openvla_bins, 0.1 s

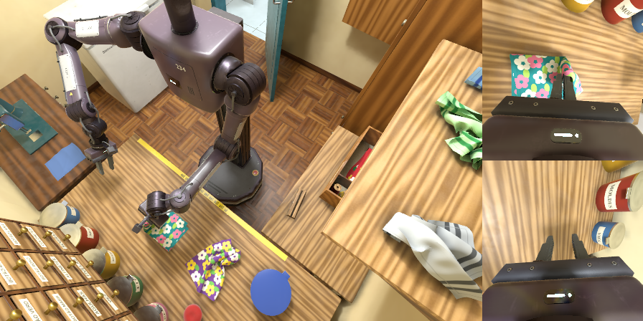R -600 38 1006, -13 80 58, -50 45 -74, 36. L -369 248 926, -41 50 77, -75 -67 3, 3. Base. Camera 1879, -4 -41 -91

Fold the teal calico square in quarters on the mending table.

128 128 128 128 128 128 84 136 134 128 130 125 132 12 128 128 128
